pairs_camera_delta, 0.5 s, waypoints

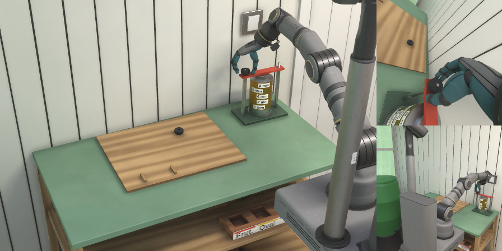R 197 -191 2008, 1 85 53, -99 -8 14, 41, tips 12 12 104, 18 66 105, 4 66 105. Base. Camera 1096, -1 -85 -53

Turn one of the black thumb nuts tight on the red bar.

position x=+0 y=+0 z=+0 rotation rx=+0.0 ry=+11.4 rz=+7.1 grip=-31 thumb thumb_x=+0 thumb_y=+11 thumb_z=+0 index index_x=+0 index_y=-13 index_z=+0 middle middle_x=+0 middle_y=-13 middle_z=+0 | base forward=+0 left=+0 turn_left=+0.0
